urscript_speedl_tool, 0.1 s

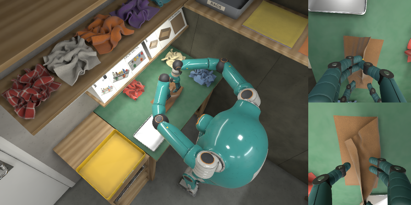R 153 1352 929, -9 99 -12, 79 0 -62, 43, tips 0 -30 145, 12 30 146, -12 30 146. L 89 1319 825, 4 100 5, -79 0 62, 0, tips 0 4 142, 12 -2 144, -12 -6 144. Base. Camera 1422, 1 86 51, 100 -1 0

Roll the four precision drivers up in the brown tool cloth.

speedl(in_tool([-0.055, -0.007, 0.017, -0.05, -0.35, 0.01]), a=5) # right
rq_move(192) # right
set_thumb([0.000, 0.070, -0.013]) # right
set_index([0.000, -0.057, -0.003]) # right
set_middle([0.000, -0.067, -0.003]) # right
speedl(in_tool([-0.003, 0.001, -0.017, 0.00, -0.12, 0.03]), a=5) # left
rq_move(255) # left
set_thumb([0.000, 0.000, 0.000]) # left
set_index([0.000, 0.000, 0.000]) # left
set_middle([0.000, 0.000, 0.000]) # left
set_base([0.000, 0.000, 0.00])
